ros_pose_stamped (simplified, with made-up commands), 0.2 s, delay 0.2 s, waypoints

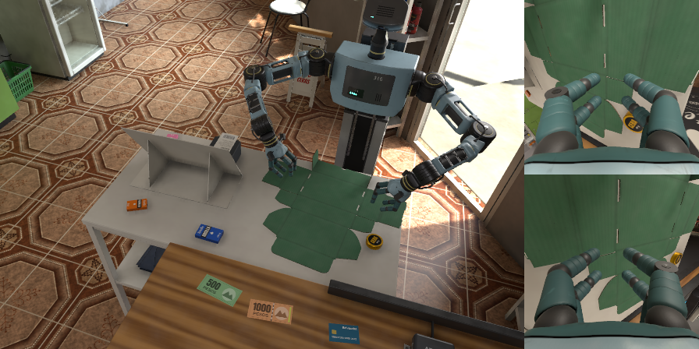R 507 -186 937, -1 50 -86, 2 86 50, 30, tips 18 -23 131, 19 23 131, -19 23 131, -19 -23 131. L 515 184 939, -2 -51 -86, 1 86 -51, 30, tips 19 24 131, 19 -23 131, -19 -23 131, -19 23 131. Base. Camera 1630 185 2022, -67 -28 -68, -41 91 2
right_pose: {position: {x: 0.5069, y: -0.1861, z: 0.9375}, orientation: {x: -0.008, y: -0.965, z: -0.261, w: 0.005}}
right_gripper: {position: 0.0298}
right_thumb: {thumb_x: 0.0185, thumb_y: -0.0229, thumb_z: 0.1314}
right_index: {index_x: 0.0186, index_y: 0.0231, index_z: 0.1313}
right_middle: {middle_x: -0.0186, middle_y: 0.0231, middle_z: 0.1313}
right_ring: {ring_x: -0.0186, ring_y: -0.0231, ring_z: 0.1314}
left_pose: {position: {x: 0.5155, y: 0.1835, z: 0.9393}, orientation: {x: -0.007, y: -0.965, z: 0.262, w: 0.008}}
left_gripper: {position: 0.0303}
left_thumb: {thumb_x: 0.0185, thumb_y: 0.0236, thumb_z: 0.1308}
left_index: {index_x: 0.0186, index_y: -0.0229, index_z: 0.1309}
left_middle: {middle_x: -0.0186, middle_y: -0.0229, middle_z: 0.1309}
left_ring: {ring_x: -0.0186, ring_y: 0.0230, ring_z: 0.1311}
base: {forward: 0.0000, left: 0.0000, turn_left: 0.000}

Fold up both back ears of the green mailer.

right_pose: {position: {x: 0.5626, y: -0.1936, z: 0.9061}, orientation: {x: -0.007, y: -0.966, z: -0.259, w: 0.000}}
right_gripper: {position: 0.0306}
right_thumb: {thumb_x: 0.0185, thumb_y: -0.0226, thumb_z: 0.1314}
right_index: {index_x: 0.0186, index_y: 0.0226, index_z: 0.1314}
right_middle: {middle_x: -0.0186, middle_y: 0.0226, middle_z: 0.1314}
right_ring: {ring_x: -0.0186, ring_y: -0.0237, ring_z: 0.1318}
left_pose: {position: {x: 0.5719, y: 0.1896, z: 0.9066}, orientation: {x: -0.004, y: -0.966, z: 0.259, w: 0.004}}
left_gripper: {position: 0.0310}
left_thumb: {thumb_x: 0.0185, thumb_y: 0.0234, thumb_z: 0.1308}
left_index: {index_x: 0.0186, index_y: -0.0235, index_z: 0.1308}
left_middle: {middle_x: -0.0186, middle_y: -0.0236, middle_z: 0.1308}
left_ring: {ring_x: -0.0186, ring_y: 0.0225, ring_z: 0.1309}
base: {forward: 0.0001, left: 0.0000, turn_left: 0.000}
